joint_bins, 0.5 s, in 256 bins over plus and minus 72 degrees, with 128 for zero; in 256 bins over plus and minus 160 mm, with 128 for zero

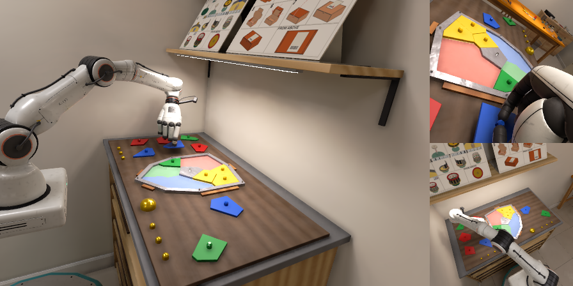R joints -30 50 56 -72 132 93, 639 208 51, -2 -3 -100, -37 -93 4, 1, tips 24 48 154, 26 79 156, 9 62 94, -14 57 84, -30 57 76. Torso joints 462. Base. Camera 254 -886 482, 46 83 -33, 89 -45 9

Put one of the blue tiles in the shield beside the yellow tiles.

132 95 181 139 63 129 0 128 128 128 128 128 128 128 129 125 128 130 126 128 129 126 128 128 128 128
